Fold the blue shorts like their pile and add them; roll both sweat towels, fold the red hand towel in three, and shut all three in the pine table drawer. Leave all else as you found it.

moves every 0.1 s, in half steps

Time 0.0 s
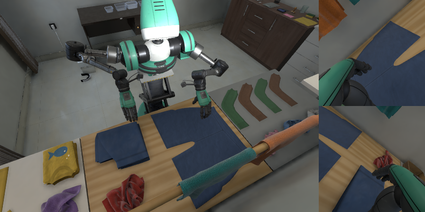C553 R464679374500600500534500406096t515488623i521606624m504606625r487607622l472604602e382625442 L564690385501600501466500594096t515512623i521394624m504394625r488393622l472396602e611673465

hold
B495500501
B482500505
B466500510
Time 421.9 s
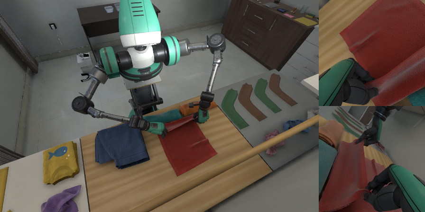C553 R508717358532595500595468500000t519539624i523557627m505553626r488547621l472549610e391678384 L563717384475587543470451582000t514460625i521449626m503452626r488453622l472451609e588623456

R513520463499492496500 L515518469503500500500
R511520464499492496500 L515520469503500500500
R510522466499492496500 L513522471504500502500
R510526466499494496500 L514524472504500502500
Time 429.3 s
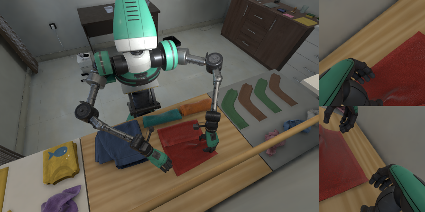C553 R508715312517598495587482454048t515515625i521579625m504578625r488579622l472581609e404671365 L567715339483596521467474591048t515485624i521422625m504421626r488421621l472419610e583638432

R508500497501506502500 L506500498499500498500
R520500493504512502500 L514500495496498498500e500492503
R532500489505520504500 L524502492493498498500e497486500
R539502489505524504500 L530504490490496497500e497486500
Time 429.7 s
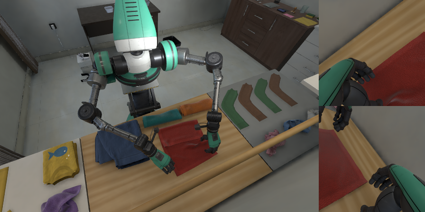C553 R512716310515599496582486445048t515515625i521579625m504578625r488579622l472581609e408670364 L571716337484597518465478591048t515485624i521422625m504421626r488421621l472419610e583637432

R541504488506528505500 L532506489489496496500e497488500
R541506488506528505500 L529508489489496496500e498492501
R539508489506528505500 L526512491490498497500e498496497
R537512490506528505500 L526516491490498497500e497494500
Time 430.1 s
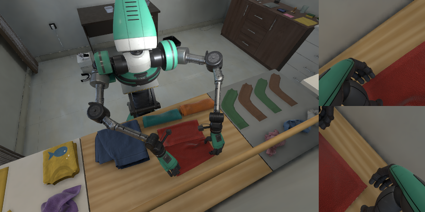C553 R520717308511599499569492428048t515515625i521579625m504578625r488579622l472581609e421669364 L577718335486599510463485592048t515485624i521422625m504421626r488421621l472419610e582635431

R537508490505528504500 L524512489489496496500
R535516494505528504500 L522516493491496494500
R535518494507526502500 L520520493492498496500
R534524492507524502500 L518526494492498496500
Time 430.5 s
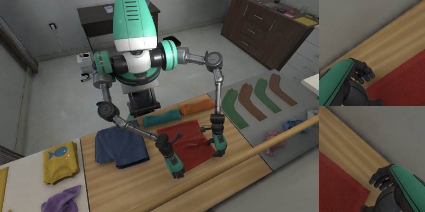C553 R528721306508600503554498416048t515515625i521579625m504578625r488579622l472581609e434668366 L582722333489599503460492592048t515485624i521422625m504421626r488421621l472419610e582636431

R530528493507522502500 L515528494492498496500
R525526497504520502500 L512524493493498498500
R519522499503516500500 L509520496494498499500
R513516498501510502500 L504516499496500498500
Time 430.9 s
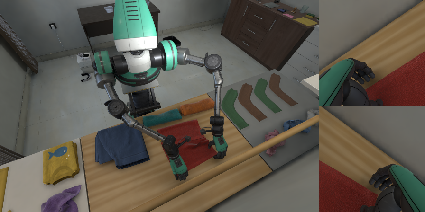C553 R533727305508600505542502409048t515515625i521579625m504578625r488579622l472581609e446669370 L584727331491600499459497591048t515485624i521422625m504421626r488421621l472419610e582638430

R506508498501506502500e519492506 L503506500
Re504492499
hold
hold
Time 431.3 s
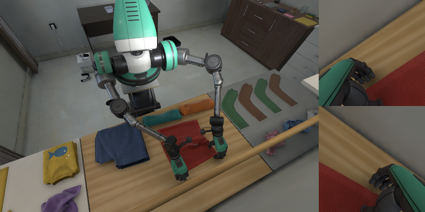C553 R533727305507600505541502409048t515515625i521579625m504578625r488579622l472581609e448667371 L585728331491600498460498591048t515485624i521422625m504421626r488421621l472419610e582639430

R497506500 L498508501
R494514499 L500516500
R493520498 L501520502
R493518498 L501518502e494500492
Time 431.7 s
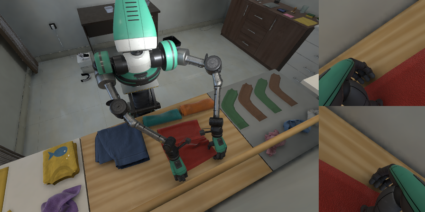C553 R532730305507600505541502409048t515515625i521579625m504578625r488579622l472581609e448669371 L585731332491600499459498591048t515485624i521422625m504421626r488421621l472419610e582640429

R494510499
hold
hold
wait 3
L499502498
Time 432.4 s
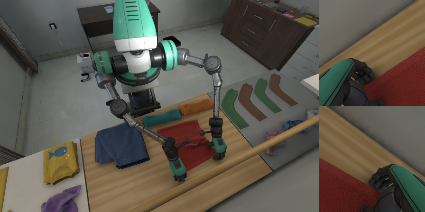C553 R532731305507600505541502409048t515515625i521579625m504578625r488579622l472581609e448669371 L585732332491600498460498591048t515485624i521422625m504421626r488421621l472419610e581640428

hold
hold
hold
R500502500t499500499 L500502500t501500500
R500504500 L500504500
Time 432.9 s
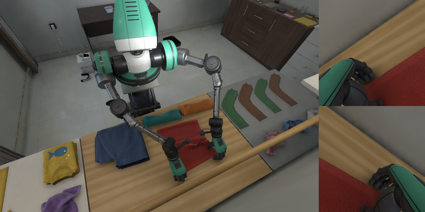C553 R532731305507600505541502409048t515515624i521579625m504578625r488579622l472581609e448669371 L585732331491600498459498591048t515485624i521422625m504422625r488421621l472419610e581640428

R501506502
Lm500499500
R500506500
Rt500500501 L500506500
R500506500m501500501
hold
L500506500500498500500
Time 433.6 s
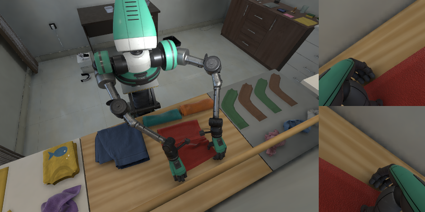C553 R532731305507600505541502409048t515515624i521579625m504578625r488579622l472581609e448669372 L585732331491600498460498591048t515485624i521422625m504422625r488421621l472419610e581640428

Rt499500500m500500501
hold
hold
Rt499505500i500495500m500495500r500495500l500495500 Lt501495500i500505500m500504500r500505500l500504500
Rt500505500
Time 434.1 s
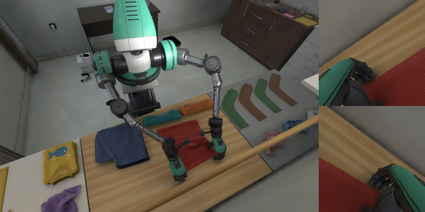C553 R532731305507600505541502409048t515515624i521578625m504578625r488579622l472581609e448669372 L585732331491600498459498591048t515485624i521422625m504422625r488421621l472419610e581640427

Rm500495500r500495500l500495500 Lt500495500m500505500
Rt500505500i500496500m500495500r500495500l500495500 Lt500495500i500504500m500504500r500504500l500503500
Ri500496500m500495500r500495500l500495500 Li500504500m500504500r500504500l500504500
R502506499t500505500m500495500r500495500l500495500 Lt500495500i500504500m500504500r500504500
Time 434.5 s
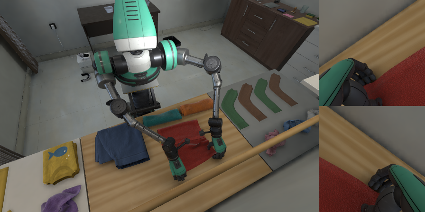C553 R532731305507600505541502409038t515518625i521572625m504571625r488571622l472573609e448669372 L585732332491600498459498591039t515482624i521428625m504428625r488428621l472425610e581640427

Rt500506500i500496501m500495500r500495500l500495500 Lt500495500i500504500m500504500r500504500l500504500
Rm500495500r500495500l500495500 Lt500495500i500504500m500504500r500504500l500504500
Rt500507499i500496500m500495500r500495500l500495500 Lt500494500i500504500m500504500r500504500l500504500
Rt500508499i500493499m500495500r500494500l500495500 Lt500494499i500504500m500504500r500504500l500505500
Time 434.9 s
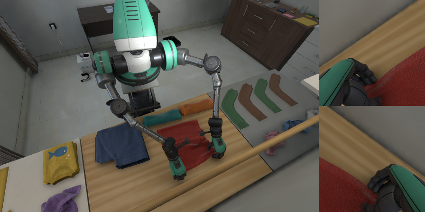C553 R532731305507600506541502409031t515521625i521568626m504565625r488565622l472567609e449669372 L585732332491600498459498591032t515480625i521433625m504432625r488433621l472430610e581640427

Ri500493500m500495500r500494500l500495500 Lt500493499i500504500m500504500r500504500l500505500
Rt500506500i500495500m500495500r500494500l500494500 Li500504500m500504500r500504500l500506500
Rt500505500i500495500m500495500r500494500l500494500 L502504499t500495500i500504500m500504500r500504500l500506500
Rt500506500i500494500m500495500r500494500l501494500 Li500505500m500504500r500504500l500506500
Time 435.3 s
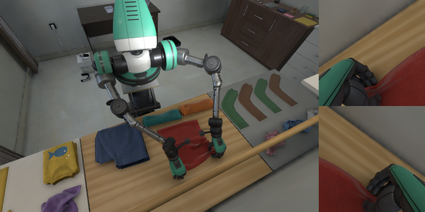C553 R532731305507600506541502409020t515525625i521561626m504559625r488558622l472560609e449669372 L585732332491600498459498591022t515475624i521438625m504437625r488437621l472437610e581640427

Rt500507500m500495500r500494500l501494500 L502506499t500495500i500505500m500504500r500504500l500506500
Rt500508500i500494500m500495500r500494500l500494500 Lt500495500i500505500m500504500r500504500l500506500
Rt500508500i500494500m500495500r500494500l500495500 Lt500494500i500505500m500504500r500504500l500506500
Rt500504499i500493499m500494499r500495499l500494500 Lt500494500i500505500m500504500r500504500l500506500
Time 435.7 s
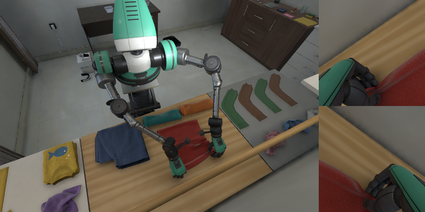C553 R532731305507600506541502409010t515529626i521554626m504554626r487550622l472553609e449669372 L584732332491600498459498591014t515472625i521443626m504442625r488442621l472444610e581640427

Ri500493499m500494500 Lt500493500i500506500m500504500r500504500l500506500
Ri500494498m500494499 Lt500492499i500506499m500505500r500504500l500505499
Rt501519495i499493497m500497497 Lt500497499i500507498m500505500r500504500
Rt503532489i499488494m501494495 Li499507498m500505500r500504500
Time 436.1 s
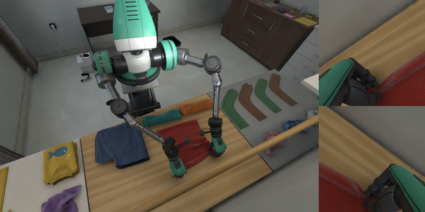C553 R532731305507600505541502409004t516529625i521547624m504550626r487547621l472549609e449669372 L584732332491600498459498591008t514470625i522447626m504447625r488447621l472450609e581640427

Rt504542482i498484492m501491494 Li499502499m500505500r500504500
L502506499t500496499m500503500r500505500
Rt503539482i495485492 Lt502482496i499508497m500503498
Rt503539482i496482491m500491496 Lt503470489i498516493m500505496
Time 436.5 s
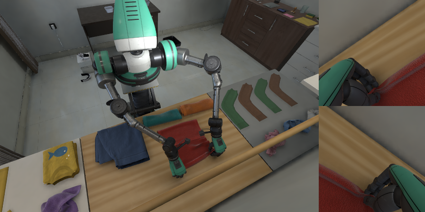C553 R532731305507600505541502409000t516534625i522549625m504550625r487547621l472548609e449669372 L585732331491600498459498591006t515470625i521447626m504451626r488452621l472451609e581640427

Ri497480490m501490495 Lt505461482i498521490m501508494
Rm501490495 Lt504465483i499521490
hold
L503508500
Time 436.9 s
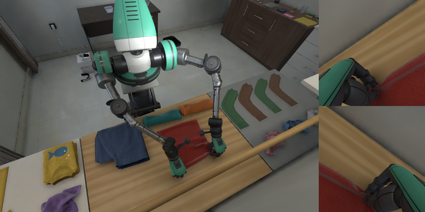C553 R532731305507600505541502409000t516535625i521550626m505550625r487547621l472548609e449669372 L585732331491600498459498591001t515465624i521447626m506449625r488453621l472451609e581640427

Lt504466484i498522490m499510495
L502506499
Rm501490495 Lm499511495
hold
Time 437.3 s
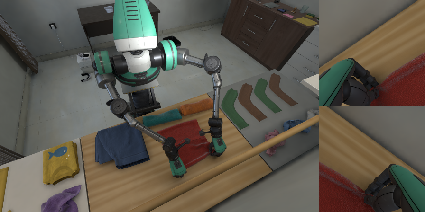C553 R532731305507600505541502409000t516535625i521550626m505550625r487547621l472548609e449669372 L585732331491600498459498591001t515465624i522448626m505450625r488453621l472451609e581640427

Li497522490
Lt504465483m500511494
hold
R499504498 L502504499500502500500
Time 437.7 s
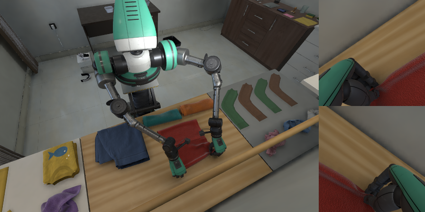C553 R532731305507600505541502409000t516535625i521550626m506550625r487547621l472548609e449669372 L585732331491600498459499591000t515465624i521449626m502451625r488453621l472451609e581640427

R500500500497502500500 L502498496499502498500t505463483i497522489m503510495
R500492500496502498500 L504488492496502498500
R497480500493504498500 L506474491492504496500
R498472501493504498500 L504466492492506496500m503511495
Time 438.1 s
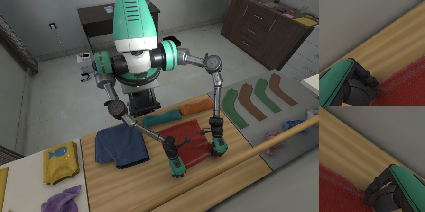C553 R532728304509600502539498408000t516535625i521551626m506550625r487547621l472548609e445669370 L586728329493600494461503592000t516464624i522447626m502451626r488453621l472451609e581639428

R498468504493504498500 L501466494492506496500t504464482
R499468506493504498500 L500468497493504498500i496524488
R496468508493504498500 L500468500496504498500m503511494
R496470511495502496500 L500470500496502498500
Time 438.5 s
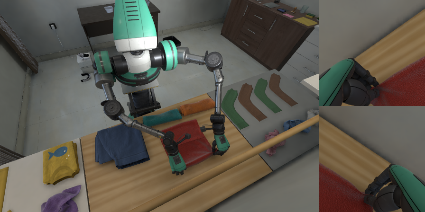C553 R531722306510599496536493407000t516535625i521551626m506550625r487547621l472548609e441668368 L586721329495599490464507593000t516464624i522447626m505451626r488453621l472451609e582636431

R492472513496502498500 L499474498496502498500
R495478514496502498500 L500478500496502498500
R494482509 L500484500497502500500
R498490507499502498500 L500492500
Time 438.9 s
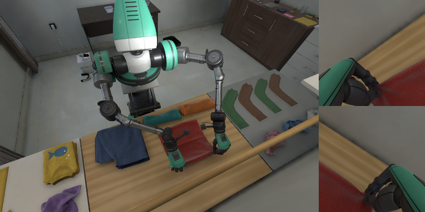C553 R530717308512599493535490407000t516535625i521551626m506550625r487547621l472548609e437667366 L586717329496599488466510593000t518464624i522447626m508451627r488453621l472451609e583634433

L500496500
hold
hold
R500498500
hold
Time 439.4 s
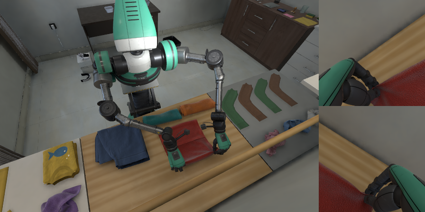C553 R530717308512599493534490407000t516535625i521551626m506550625r487547621l472548609e436667366 L586717329495599488466510593000t518464624i522447626m508451627r488453621l472451609e583634433

hold
R500498500
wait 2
R500500500
hold
R500498500
R498492507498500501500 L498494507497500500500
R493486515 L495486516
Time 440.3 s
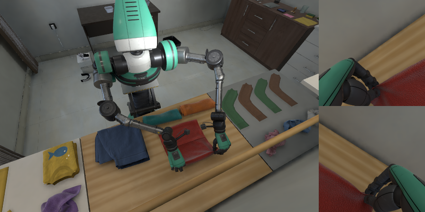C553 R530716308512599493534489407000t516535625i521551626m506550625r487547621l472548609e436666366 L586717329496599487466510593000t518464624i522447626m508451627r488453621l472451609e583633434

R489478526497500500500e474488489 L490478527497500500500
R487474532 L488476534
R484476536497500500500 L486478538497500500500
R484480536496500498500 L486480538496500498500
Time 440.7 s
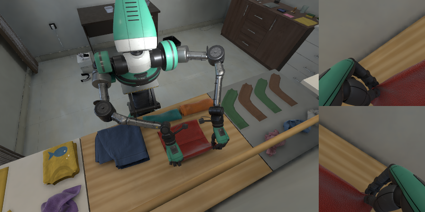C553 R528712314512599491534487407000t516536625i521551626m506550625r487547621l472548609e430664364 L583712335496599485466513593000t518464624i522447626m508451627r488453621l472451609e587631442

R484486539493500498500 L485486541493500498500
R485490543492500496500 L485490541490500497500
R485492543489500496500 L485492543489500496500
R483494545489500496500 L483492545489500496500
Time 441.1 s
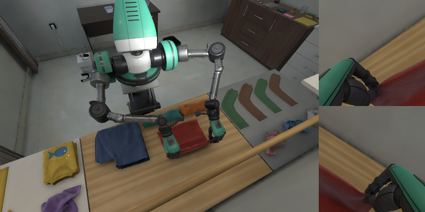C553 R525709323515598484533480408000t516536625i521551626m506550625r487547621l472548609e423665363 L580710344499598479466520592000t518463624i523447626m508451627r488453621l472451609e591634453

R483496545489500496500e474500499 L483496545489500496500
R483498545489498496500 L485498543489500496500
R484500542488500497500 L485502543486500495500
R483508545488500497500 L485508543486500495500
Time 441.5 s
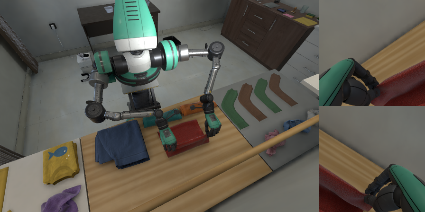C553 R521708332518595476533471410000t516536625i521551626m506550626r487547621l472548609e418666363 L577709353502595470467529590000t518463624i523447626m508450627r488453621l472451609e593640465

R485512543486500495500 L485512543486500495500e504530549
R484514542486500495500 L484516542486500495500e502524546
R484518542486500495500 L484518542486500495500e499526543
R485520541486500495500 L485520541486500495500
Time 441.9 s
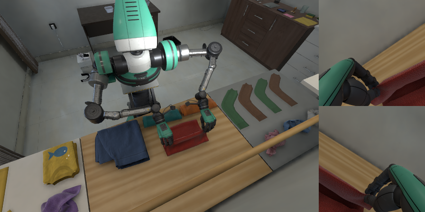C553 R518711340522591466532460414000t516536625i521551626m506550626r487547621l472548609e415670364 L574712361506592460468539586000t518463624i523447626m508450627r488453621l472451609e594646476

R485522541486500495500e494516505 L487520539486500495500
R486522538486500495500e496514505 L487524539486500495500
R486522538486500495500e498518507 L486524538486502495500
R486526538488500497500e500522507 L486526538486500495500
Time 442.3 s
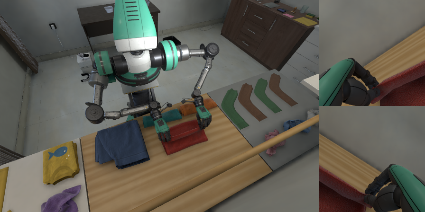C553 R515716348525587457530450418000t516536625i521551626m506551626r487547621l472548609e414674365 L571717369509587451470549582000t518463624i523447626m508450627r488453621l472451609e592653484

R487526537488500497500e502522509 L487526537486500495500e491526532
R487528537488500494500e502524509 L486528535486500495500e488528531
R486526535488500494500e504522509 L488524534486500495500e485532533
R486526535489500496500 L487528537489500496500e485530533
